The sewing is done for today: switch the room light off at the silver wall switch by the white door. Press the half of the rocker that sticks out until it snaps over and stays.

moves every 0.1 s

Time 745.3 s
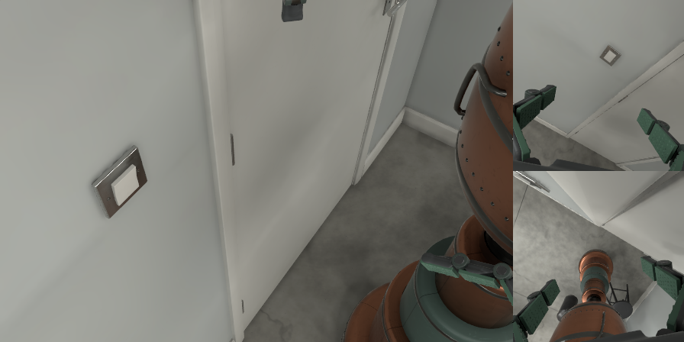C554 R507607408500600500483500599138e588546370 L535632299428545553542468585138e628676261

L500500501500500500460
L495502505499500501460
L486506512498501502460
R500500501 L473511522497502503460
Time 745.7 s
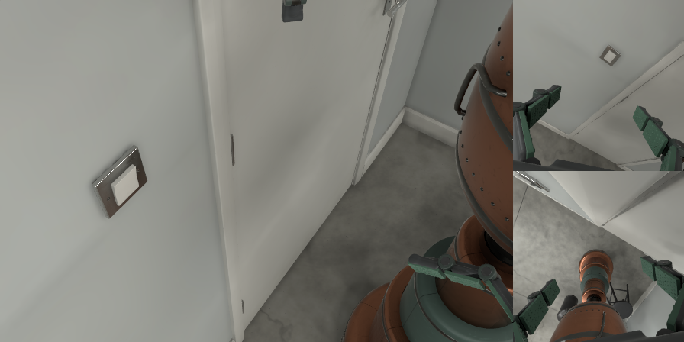C554 R507607408500600500483500599138e588546370 L533633301428545553543469585122e627677262

L462515531496503504460
L455518536495503504460
L452518539494503505460e467508519
L452518539494503505460
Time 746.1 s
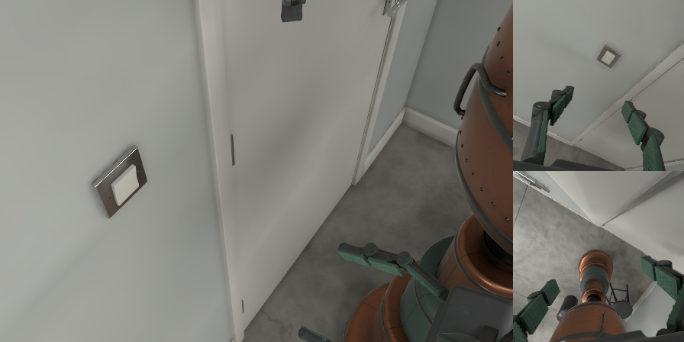C554 R507607408500600500483500599138e588546370 L519639312428545553547476585086e619679266

L452518540494503505460
L451518540494503505460
L450517540494503506460
L450517539494503506460e467503524
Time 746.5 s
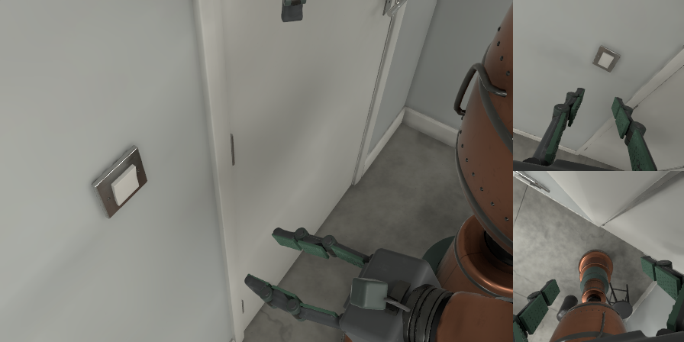C554 R507607408500600500483500599138e588546370 L503645325427544553551484584049e608680273

L450516540494503506460e467503526
L450516540494503505460e466501526
L450515540494503505464e466498525
L452514537494503505500e468497524
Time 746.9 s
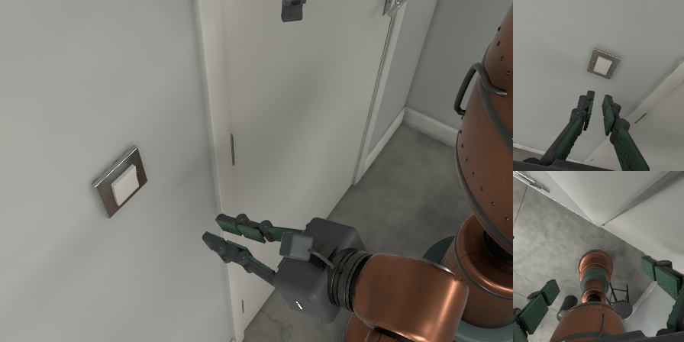C554 R507607408500600500483500599138e588546370 L487650338427543553555493583013e597680281

L456512534495502505500
L463510528496502504500
L472507522497501503500
L482505515498501502500
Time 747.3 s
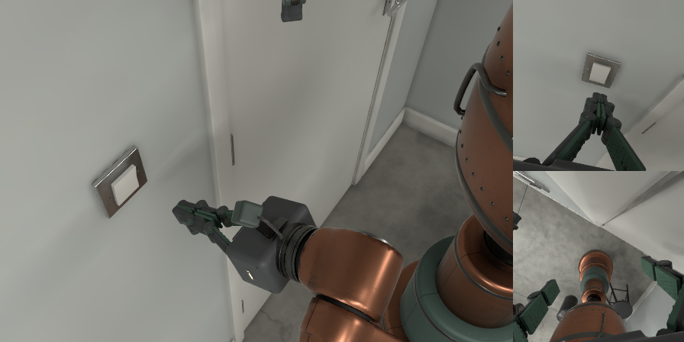C554 R507607408500600500483500599138e588546370 L475653347426543553558499582000e588679287

hold
L496501503499500501500
hold
hold
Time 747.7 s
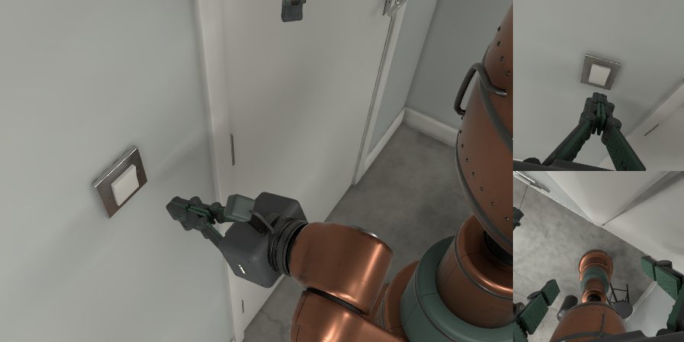C554 R507607408500600500483500599138e588546370 L474654348426543552558500582000e587679289

hold
L487500507
L475500513
L464500520
L461501522
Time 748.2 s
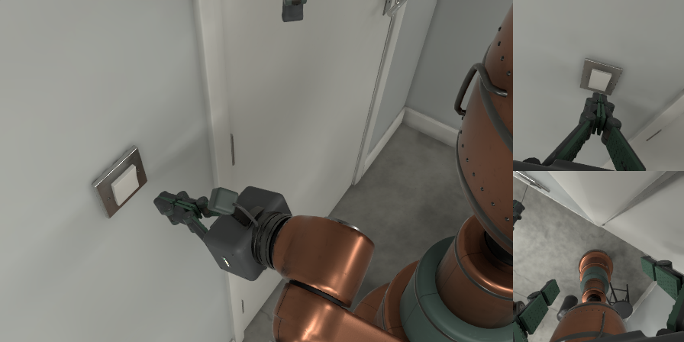C554 R507607408500600500483500599138e588546370 L469654350426542552558500582000e582677291

L467500519
L475500515
L484499510e489496512
L489500507
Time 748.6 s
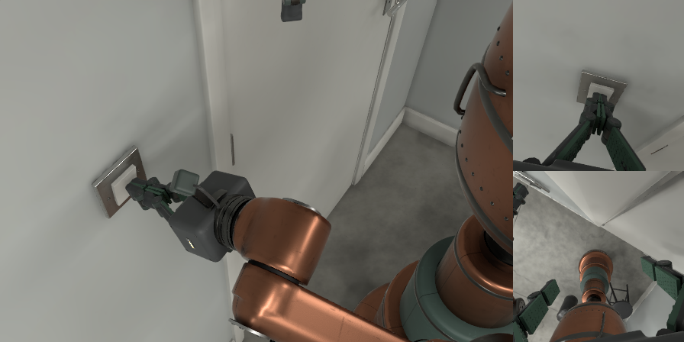C554 R507607408500600500483500599138e588546370 L458654357426543552558500581000e575673296

L492500506
L494500505
L496500503
hold
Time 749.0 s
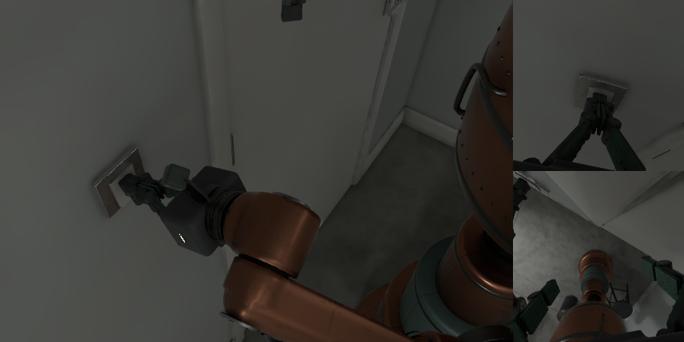C554 R507607408500600500483500599138e588546370 L456654358426543552558500582000e574672298

L499499501
hold
hold
L507499496
L516500489500500500540
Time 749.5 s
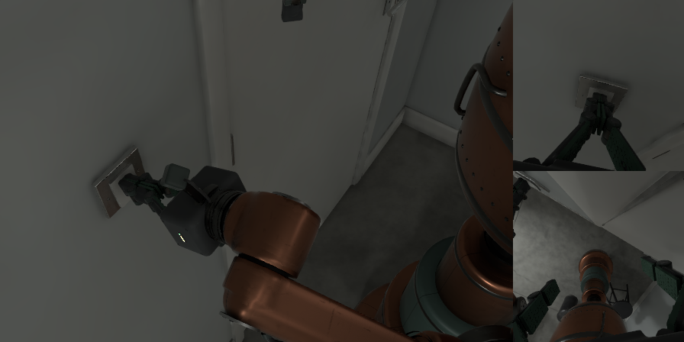C554 R507607408500600500483500599138e588546370 L456654358426542552558500582000e574672298

L528500480500500500540
L538501473500500500540
L545500469500500500540
L548500467500500500540e539516476
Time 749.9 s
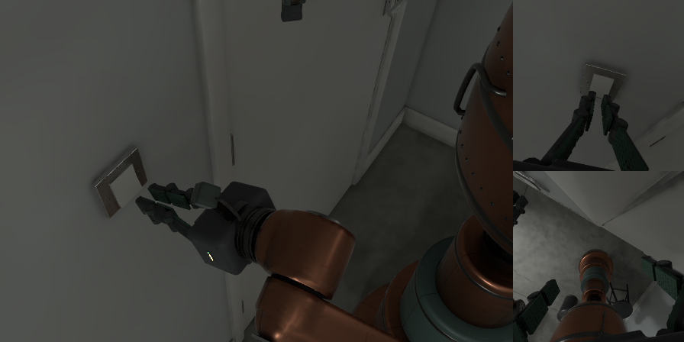C554 R507607408500600500483500599138e588546370 L466654351426542552557500582018e582676291

L548500468500501500540
L546500469500501500540
L541500472500501500540
L535500476500500500540
